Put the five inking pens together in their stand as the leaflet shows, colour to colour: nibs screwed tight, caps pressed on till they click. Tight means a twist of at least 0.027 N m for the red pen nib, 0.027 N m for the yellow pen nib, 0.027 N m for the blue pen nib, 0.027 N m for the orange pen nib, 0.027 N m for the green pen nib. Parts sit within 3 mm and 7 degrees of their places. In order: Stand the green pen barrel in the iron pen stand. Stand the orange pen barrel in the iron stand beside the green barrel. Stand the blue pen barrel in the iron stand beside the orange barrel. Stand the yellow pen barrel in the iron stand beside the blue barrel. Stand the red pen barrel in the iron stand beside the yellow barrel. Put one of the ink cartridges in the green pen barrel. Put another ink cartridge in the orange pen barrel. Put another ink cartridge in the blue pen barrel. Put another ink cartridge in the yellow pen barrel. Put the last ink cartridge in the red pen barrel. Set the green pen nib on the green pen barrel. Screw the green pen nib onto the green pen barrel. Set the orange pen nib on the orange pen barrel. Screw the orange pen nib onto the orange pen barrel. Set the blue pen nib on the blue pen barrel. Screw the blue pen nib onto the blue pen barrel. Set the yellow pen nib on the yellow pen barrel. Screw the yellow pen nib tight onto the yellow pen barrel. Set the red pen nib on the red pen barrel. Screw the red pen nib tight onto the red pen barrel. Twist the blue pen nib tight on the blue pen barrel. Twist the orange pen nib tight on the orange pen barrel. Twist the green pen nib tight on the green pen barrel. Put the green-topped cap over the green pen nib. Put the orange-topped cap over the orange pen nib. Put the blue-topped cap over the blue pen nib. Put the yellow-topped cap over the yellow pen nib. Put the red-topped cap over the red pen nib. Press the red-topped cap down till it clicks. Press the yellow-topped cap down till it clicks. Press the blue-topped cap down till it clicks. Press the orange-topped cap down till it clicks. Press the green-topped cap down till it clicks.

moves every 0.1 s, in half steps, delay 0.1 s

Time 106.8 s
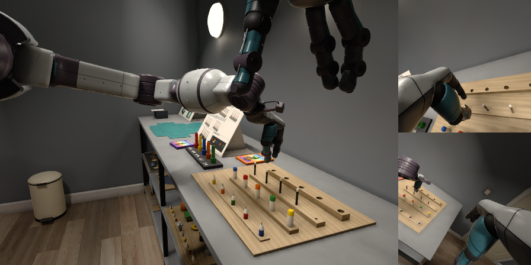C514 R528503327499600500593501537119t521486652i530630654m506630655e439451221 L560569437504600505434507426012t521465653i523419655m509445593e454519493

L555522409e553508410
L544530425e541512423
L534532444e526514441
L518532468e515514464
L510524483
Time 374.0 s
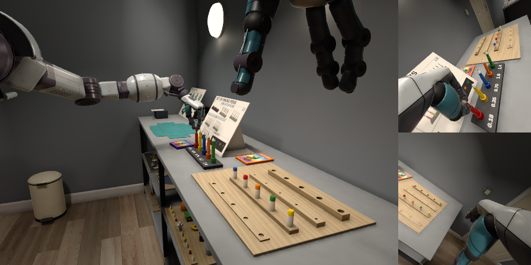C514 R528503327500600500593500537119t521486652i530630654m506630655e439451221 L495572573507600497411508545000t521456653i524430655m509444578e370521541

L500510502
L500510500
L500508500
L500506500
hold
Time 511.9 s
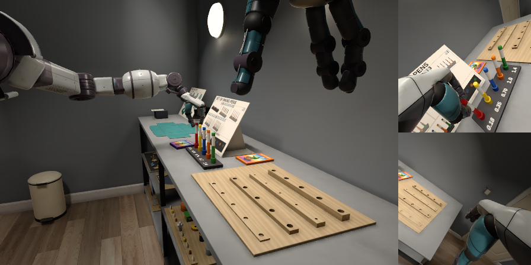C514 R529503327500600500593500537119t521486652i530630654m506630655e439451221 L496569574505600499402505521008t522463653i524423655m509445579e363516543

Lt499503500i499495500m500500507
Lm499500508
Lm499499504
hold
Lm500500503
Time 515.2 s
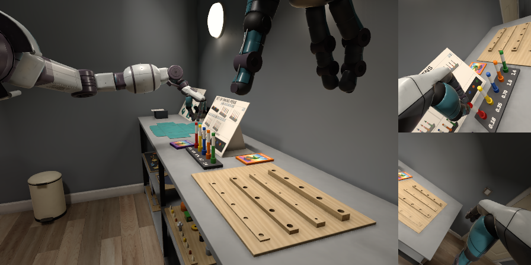C514 R529503326500600500593500537119t521486652i530630654m506630655e439451221 L495561574500600500402500521000t522455653i525434655m508446593e366513543

Lt500497501
Lt500496500i500501500
L500502500t500498499i500502499
L500504500500500502500t500494498i500506498m500500498
L500512500i500504499m500501496
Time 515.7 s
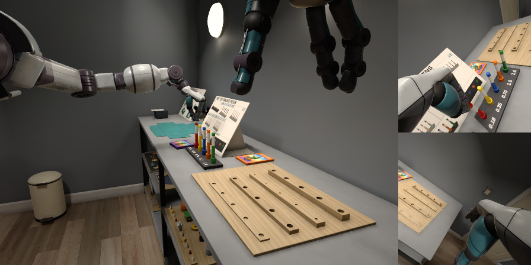C514 R528503326500600500593500537119t521486652i530630654m506630655e439451221 L495561574500600500402500521000t521454654i525438654m508446593e366513543

L500520500t500495499i500500501m500500496
L500528500
L500528500t500495499i500502500
L500534500t501490497i502510497m500500498
L498538502t502485495i503515495m500500496
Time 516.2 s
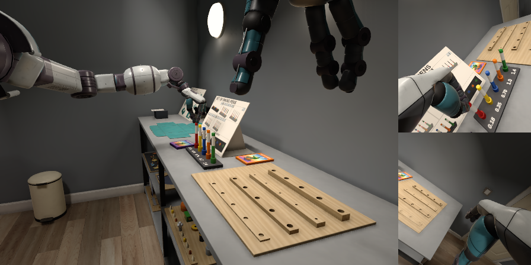C514 R528503326500600500593500537119t521486652i530630654m506630655e439450221 L496563574501600500402501521000t521452654i525437654m508446589e366514543

Li502513496
L497538504t501486496i501509497m500500496
Lt501484495i501512495m500499497
Lt501488497i501507498
Lt501491498i501505499
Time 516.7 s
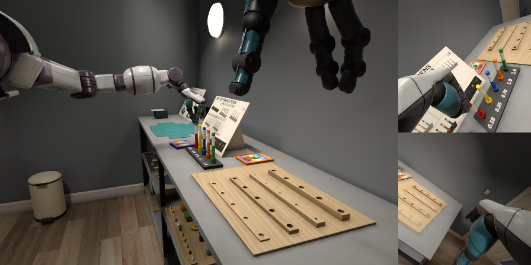C514 R528503326500600500593500537119t521486652i530630654m506630655e439451221 L496563574501600500402501521000t521453654i526439654m508445583e366514543

L500534502m500500502
L500520502
L500504498
L506488485m500500501
L513476465t501490497
L518476444t501496499i499497501m500500502
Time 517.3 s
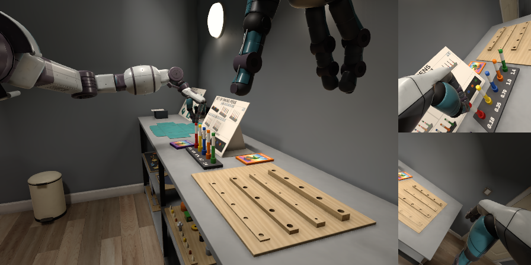C514 R529503327500600500593500537119t521486652i530630654m506630655e439451221 L496562572499600500402500521000t521453654i526438654m508445585e366514543

L519484434m500501504e498492502
L516498444t501496499m500501505
L513504465t501492498i501505498m500500503
L506510483t501492498i501507498m500499500
L503512494t502488496i502511496m500500497
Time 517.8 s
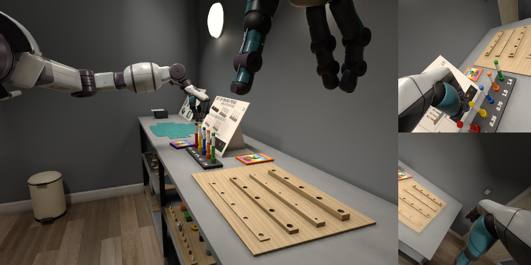C514 R529503326500600500593500537119t521486652i530630654m506630655e439451221 L500560560500600500402499521000t521451654i525435655m508446590e366513543

Lt502490497i502509497m500500496
Lt501496499i501502499m500500496
Li500503499m500500497
Li500503499
L500502500t501497498
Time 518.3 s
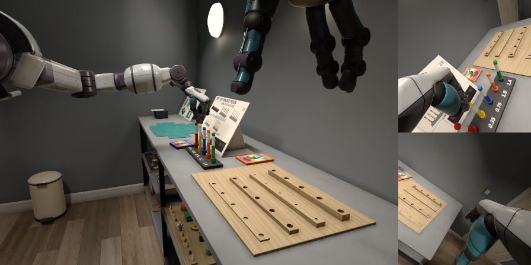C514 R528503326500600500593500537119t521486652i530630654m506630655e439451221 L500561559500600500402500521000t521450653i525434655m508446584e366513543

Lm500500501
Li501503499
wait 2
L500504500
L498508500
L498516502
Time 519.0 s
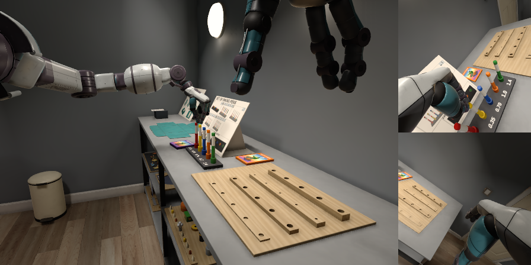C514 R529503326500600500593500537119t521486652i530630654m506630655e439451221 L500561559500600500402500521000t521451653i526435655m508446585e366514543

L500524502
L502528500
L500534500
L498538502t501494498i500503499
L497540504t501488496i501508497m500500499
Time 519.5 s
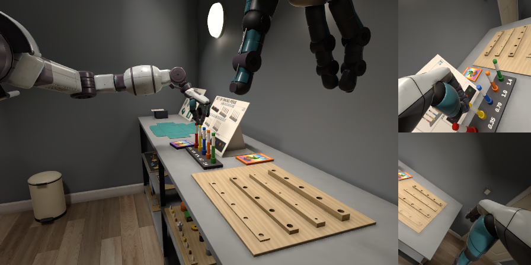C514 R528503326500600500593500537119t521486652i530630654m506630655e439451221 L500563559501600500402501521000t521452653i526437654m508446585e366515543

L497540504t502483495i502511496m500499497
Lm500500496
Lm500500496
L497540504502502502500i501511496m500499497
Lt502483495
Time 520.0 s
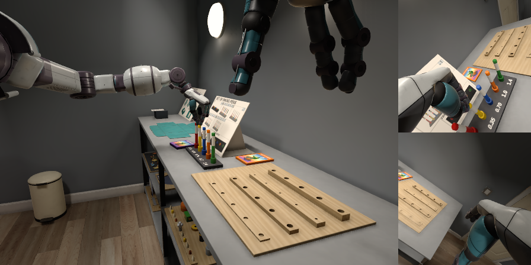C514 R528503326500600500593500537119t521486652i530630654m506630655e439451221 L500563559501600500402501521000t521452653i527439654m508445581e366515543

Lm500499498
L499540504499500504500
L499530504
L499514504
L503498492
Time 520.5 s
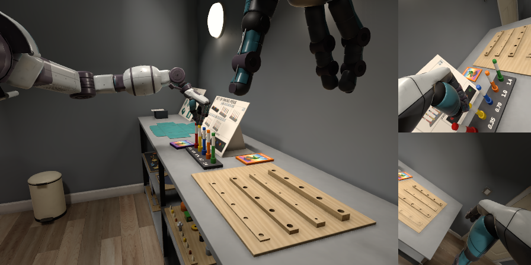C514 R528503326500600500593500537119t521486652i530630654m506630655e439451221 L500563559501600500402501521000t520451653i527438654m508444578e365515543

L509484475
L514476454
L519480436t503485495e508490501
L519492438
L514502454m500500501
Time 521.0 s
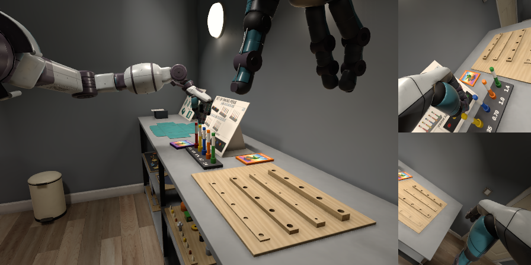C514 R528503326500600500593500537119t521486652i530630654m506630655e439450221 L504559548500600501402500521000t520450653i527437655m508444578e367513543

L509510475
L504512488
L501508496
L500504498t502492498i500506498m501499497
Lt501497499i499501500m500500499
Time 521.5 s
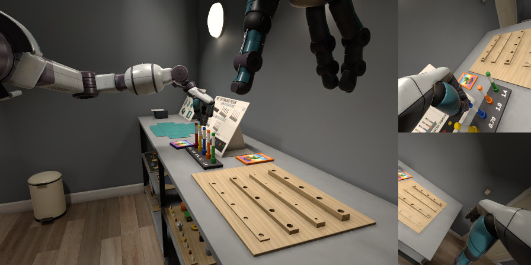C514 R528503327500600500593500537119t521486652i530630654m506630655e439451221 L505561545500600500402500521000t520450653i526436655m509444579e368514543

Lm500501503
Lt501499499i500499500m500502507
Lt501499499m500502509
Lm500501508
Lt501497499m500500506
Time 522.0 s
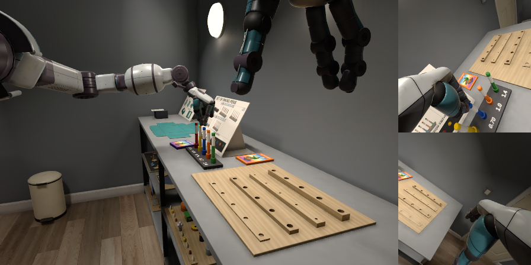C514 R529503327500600500593500537119t521486652i530630654m506630655e439451221 L505561545500600500402500521000t520453653i526437655m509446587e368514543

Li500498500
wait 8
Li500497501
Lt501497499
hold
Lt501496498i500500499m500500499
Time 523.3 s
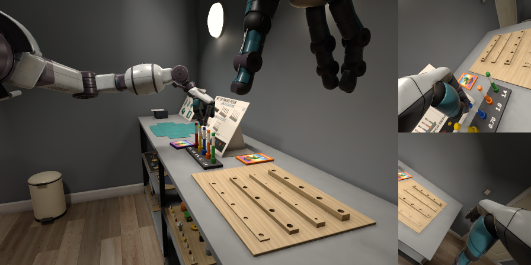C514 R529503326500600500593500537119t521486652i530630654m506630655e439451221 L505561545500600500402500521000t520452653i526436655m509446590e368514543

Lt501496499m500500497
L500502500
L500506500t501496499m500500497
L500516502t501496499i500498500m500500499
L500524502t501497499i500497501
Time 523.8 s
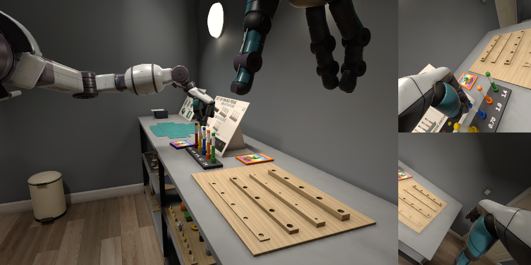C514 R529503326500600500593500537119t521486652i530630654m506630655e439451221 L505562545500600500402500521000t520453653i526438654m509446587e368515543

L500528500500498500500m500500501
L498530500t501495499i500498500
L498536500t502488497i501509497m500500499
L500540502t502486496i501510496m500500497
L499540504t502490498i500503499
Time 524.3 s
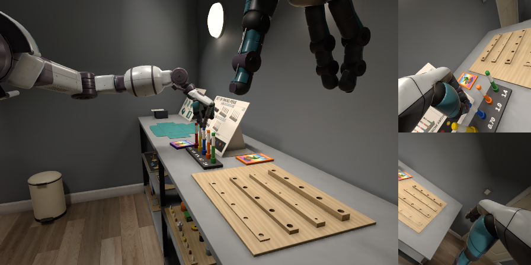C514 R528503326500600500593500537119t521486652i530630654m506630655e439451221 L505563544501600500402501520000t519454653i527440654m509446587e367516542

hold
L497538504t502489497i500505498
Lt502490497i500505498
Lm500500501
L498532502t503489498i501506498
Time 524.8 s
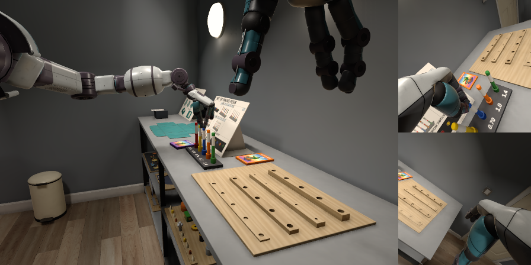C514 R528503326500600500593500537119t521486652i530630654m506630655e439451221 L505563544502600500402502520000t519453653i526439654m509446585e367516542

L498516502t503488497i501507497m500499500
L501500496t503487497i501509497m500500499
L509486479t503489497i501507497
L516476458i502509497m500500499
L520478440i501505498
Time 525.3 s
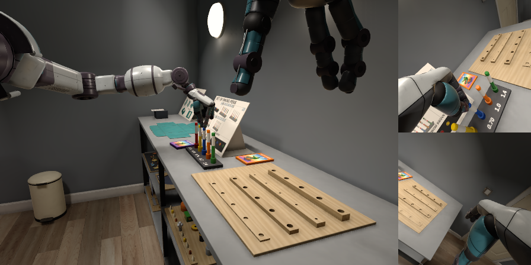C514 R529503327500600500593500537119t521486652i530630654m506630655e439451221 L506562542500600500402500520000t519451653i525437655m509446584e369515543

L519488436t503490497i501507498
L515500450e514500498
L510506471t503488497i501510497m500500499
L506510487t503492498i501507498
Lt503498500i500501500m500500501
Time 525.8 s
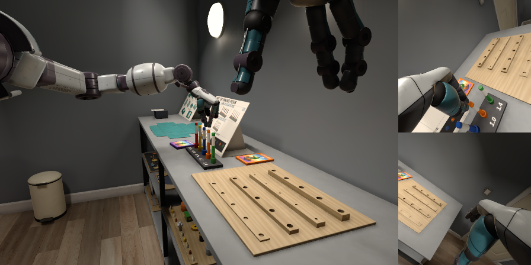C514 R529503326500600500593500537119t521486652i530630654m506630655e439450221 L510560530500600501402500520000t519450653i525437655m509445583e372516542

Lt503498500i500499501m500501505
L500502500t502499499i500498500m500501507
Lt502498499i500501500m500500506
L500502500t502496498i500504499m500500502
Lt502495499m500500498
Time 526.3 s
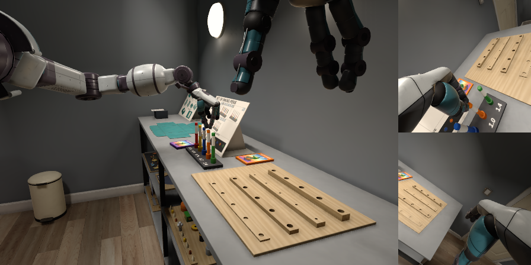C514 R528503326500600500593500537119t521486652i530630654m506630655e439450221 L510561530500600500402500520000t519451653i525434655m509446590e372516542

Li501504499m500500497
Lm500500497
Lt502497499i501503499
Lt502498499i500501499m500499500
Lt502499499i500499500m500500502
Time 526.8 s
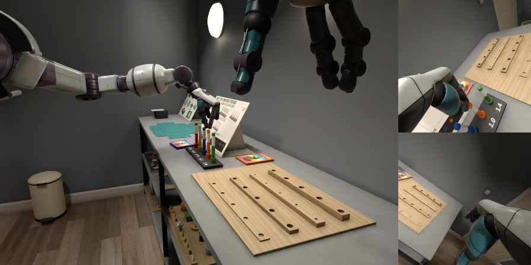C514 R529503326500600500593500537119t521486652i530630654m506630655e439450221 L510561530500600500402500520000t519451653i526436655m509446587e372516542

Lm500500504
hold
Lt501496499i500498500
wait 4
Lt501497499
hold
hold
hold
Lm500500499
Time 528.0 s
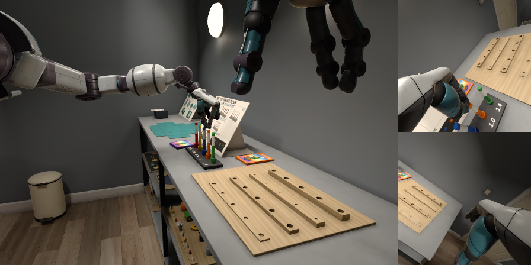C514 R529503326500600500593500537119t521486652i530630654m506630655e439451221 L510561530500600500402500520000t519453653i526438654m509446591e372516542

L500504500
L500508502500502500500
L500516502
L500524502i500497501
L500528500
L498532500t501495498i501501499m500500499
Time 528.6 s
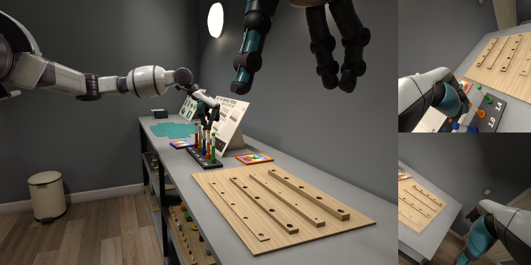C514 R528503326500600500593500537119t521486652i530630654m506630655e439450221 L510563530501600500402501521000t519453653i526438655m509446590e372517542

L498536500t502490497i502507497m500500498
L500540502t503484495i502511495m500500496
Lt503481494i501510495m500500496
Lm500500496
Lt503480494m500500496
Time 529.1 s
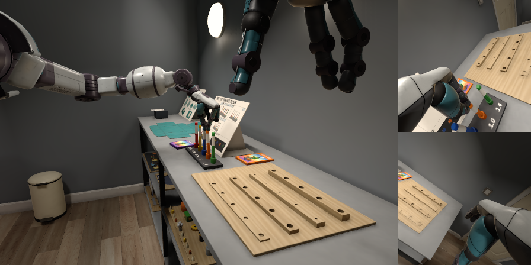C514 R528503326500600500593500537119t521486652i530630654m506630655e439451221 L510564530501600500402501521000t519455653i528443653m509446585e372518542

Lm500500496
Lt504481495i500510495m500500496
L497530504i500511495m500499497
L497514504t504481495i500512495m500499498
L501498494
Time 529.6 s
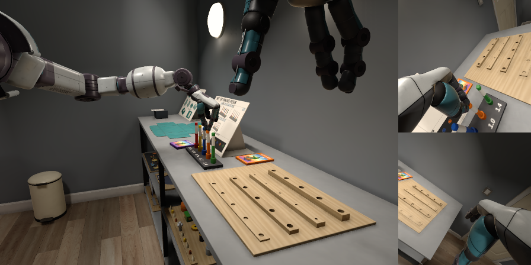C514 R528503326500600500593500537119t521486652i530630654m506630655e439451221 L510563530501600500402501521000t518452653i527439654m509445579e372518542

L507482475m500499499
L515476452
L521480436t504499500i500497501m500500502e527496498
L519492438m500502507
L514502455t504498499i500499500m500502509
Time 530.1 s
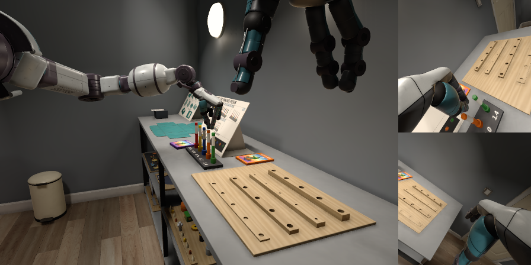C514 R528503326500600500593500537119t521486652i530630654m506630655e439451221 L513560519500600500402500521000t518451653i525435655m509445582e376517541

L509508475t503494499i500504499m500501508
L505510491t504485495i502513495m500500502
L501508496t504484495i502515495m500500497
Lt504490497i502509497
Lt503497499i501502499m500500496
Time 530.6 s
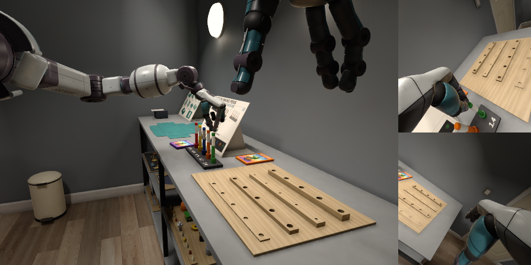C514 R529503327500600500593500537119t521486652i530630654m506630655e439451221 L514561515500600500402500521000t518449653i525436655m509446585e378518541

Lt503499499i501500500m500499497
Lt502497499i500501500m500499501
Lt502497499i500502499m500500502
L500500500
Lt502498499i500501500m500500501
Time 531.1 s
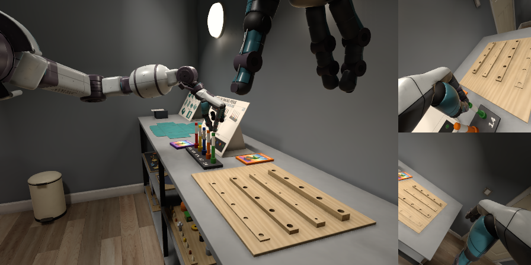C514 R529503327500600500593500537119t521486652i530630654m506630655e439451221 L514561515500600500402500521000t519452653i526437655m509446585e378518541

Lt502499500i500497501m500500503
Lt502498499m500500504
Lt502496499i501500500m500500504
Lt502496499i501502499m500500501
Li500502499m500500498
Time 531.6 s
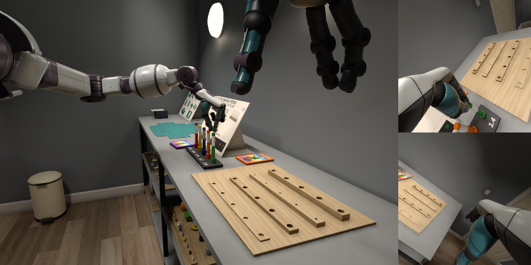C514 R529503326500600500593500537119t521486652i530630654m506630655e439451221 L514561515500600500402500521000t519451653i527436655m509446589e378518541

L502504500t501498499i499499500
L502508500t501498499m499500500
L502518500m500500502
L500526500500498500500t501496499i500498500
L500528500
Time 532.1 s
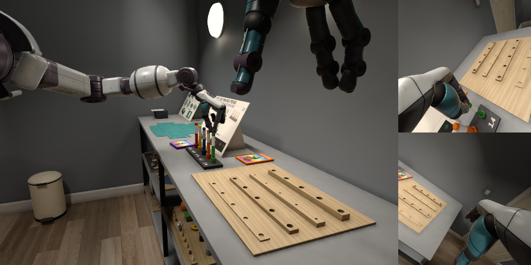C514 R528503326500600500593500537119t521486652i530630654m506630655e439451221 L515563515501600500402500521000t519453653i526438654m509446589e378519540

L498534502500500502500t502494499i500499500
L498538502t503489497i501503498m500500498
L500540502t503486496i501505498m500500496
Lt503487497
Lm500500496
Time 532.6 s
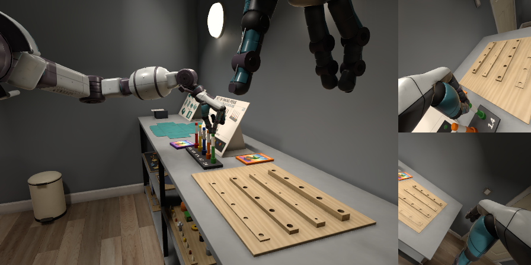C514 R528503326500600500593500537119t521486652i530630654m506630655e439451221 L515563515501600500402501521000t519454653i527441653m509446586e378520540

Lt503488497i500502499
Lt503491498i499500500m500500499
Lm500500502
L497530504t503495499i499495501m500500503
L497514504t502516502i497478504m500500505
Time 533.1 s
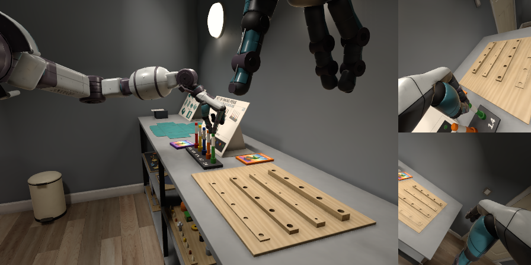C514 R528503326500600500593500537119t521486652i530630654m506630655e439451221 L515563515501600500402501521000t519453654i526439654m509446586e378520540

L490492501t502538501i495453502m500500506
L476468495t503543500i496452502m500500506
L457452486t501531498i498460497
L440446480i499482496e450464513
L427452474i500493498e438462514
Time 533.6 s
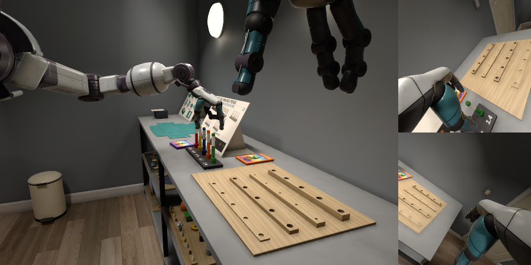C514 R529503327500600500593500537119t521486652i530630654m506630655e439451221 L507555513500600500402500521062t521498654i522386655m509446593e371515542

L421456475
L423458475
L427460476
L434464479
L446470483
